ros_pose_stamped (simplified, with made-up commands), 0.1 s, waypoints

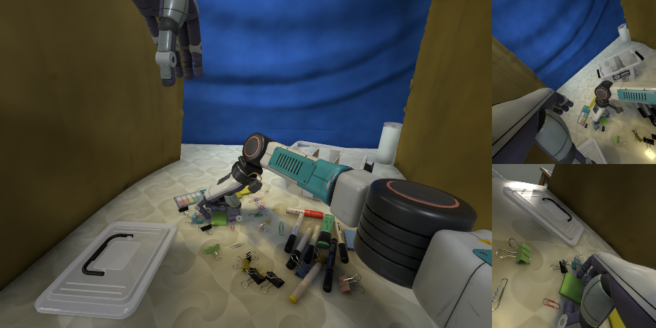R 693 114 -2, 0 0 -100, 5 100 0, 24, tips 16 18 106, 16 79 105, 6 36 86, -9 31 78, -18 32 70. L 542 121 363, 0 0 -100, -100 0 0, 93, tips 15 10 122, 21 -103 119, 4 -105 123, -13 -106 119, -28 -102 98. Camera 202 7 375, 91 7 -40, 8 -100 0
right_pose: {position: {x: 0.6925, y: 0.1136, z: -0.0020}, orientation: {x: 0.024, y: 1.000, z: 0.001, w: 0.002}}
right_gripper: {position: 0.0243}
right_thumb: {thumb_x: 0.0161, thumb_y: 0.0180, thumb_z: 0.1062}
right_index: {index_x: 0.0164, index_y: 0.0788, index_z: 0.1053}
right_middle: {middle_x: 0.0061, middle_y: 0.0359, middle_z: 0.0863}
right_ring: {ring_x: -0.0091, ring_y: 0.0314, ring_z: 0.0781}
right_little: {little_x: -0.0184, little_y: 0.0318, little_z: 0.0703}
left_pose: {position: {x: 0.5421, y: 0.1208, z: 0.3628}, orientation: {x: 0.707, y: -0.707, z: -0.001, w: 0.001}}
left_gripper: {position: 0.0931}
left_thumb: {thumb_x: 0.0150, thumb_y: 0.0097, thumb_z: 0.1220}
left_index: {index_x: 0.0212, index_y: -0.1034, index_z: 0.1191}
left_middle: {middle_x: 0.0040, middle_y: -0.1049, middle_z: 0.1229}
left_ring: {ring_x: -0.0125, ring_y: -0.1056, ring_z: 0.1194}
left_little: {little_x: -0.0283, little_y: -0.1015, little_z: 0.0984}

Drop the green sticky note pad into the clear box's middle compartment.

right_pose: {position: {x: 0.6925, y: 0.1135, z: -0.0028}, orientation: {x: 0.022, y: 1.000, z: -0.002, w: 0.001}}
right_gripper: {position: 0.0197}
right_thumb: {thumb_x: 0.0170, thumb_y: 0.0214, thumb_z: 0.1048}
right_index: {index_x: 0.0169, index_y: 0.0742, index_z: 0.1053}
right_middle: {middle_x: 0.0058, middle_y: 0.0361, middle_z: 0.0856}
right_ring: {ring_x: -0.0083, ring_y: 0.0311, ring_z: 0.0768}
right_little: {little_x: -0.0179, little_y: 0.0320, little_z: 0.0700}
left_pose: {position: {x: 0.5422, y: 0.1210, z: 0.3633}, orientation: {x: 0.707, y: -0.707, z: -0.001, w: 0.000}}
